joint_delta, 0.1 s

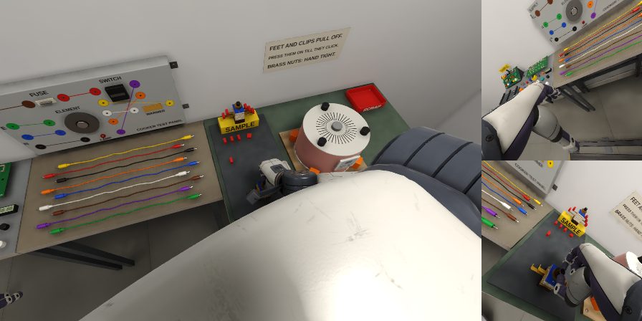R joints -25 55 -32 133 -13 -67 83, 304 -265 864, 3 4 -100, 95 -30 2, 2, tips 18 35 106, 18 58 108, 6 45 62, -10 42 56, -22 42 51. L joints 45 97 -98 133 -1 -36 90, 319 380 932, 0 0 -100, -100 0 0, 96, tips 15 12 123, 21 -106 124, 4 -106 125, -13 -107 122, -28 -104 102. Torso joints 829. Base. Head -34 60. Camera 105 -37 1523, 41 -28 -87, -56 -83 0

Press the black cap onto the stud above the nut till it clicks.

R501497498495499502499498t504527481i506475480m500500501r500500500l501500501 L500500501500502500499500 B500500500 E499499
